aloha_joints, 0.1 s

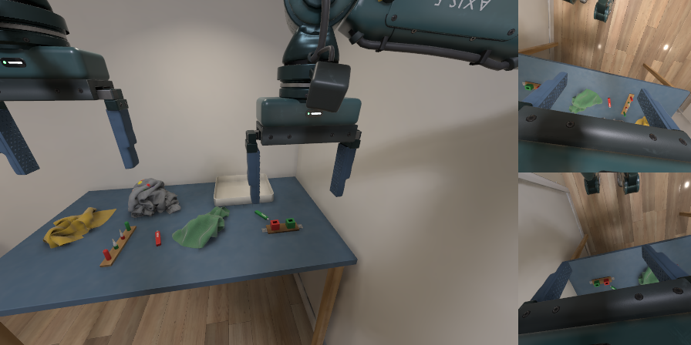R joints 139 32 -99 104 -45 98 -109, 337 -103 440, 0 0 -100, 0 100 0, 110. L joints 154 34 -120 92 140 -101 49, 376 180 486, 0 0 -100, 0 100 0, 110. Torso joints 411. Base. Head -9 25. Camera 120 -14 572, 90 -14 -42, -16 -99 0
[2.695, 0.600, -2.097, 1.611, 2.445, -1.765, 0.849, 1.00, 2.433, 0.567, -1.720, 1.811, -0.792, 1.713, -1.894, 1.00, 0.411, 0.000, 0.000, 0.000, -0.156, 0.434]

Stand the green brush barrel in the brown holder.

[2.694, 0.600, -2.098, 1.610, 2.445, -1.764, 0.848, 1.00, 2.432, 0.566, -1.721, 1.809, -0.792, 1.714, -1.895, 1.00, 0.411, 0.019, 0.020, -0.118, -0.156, 0.434]
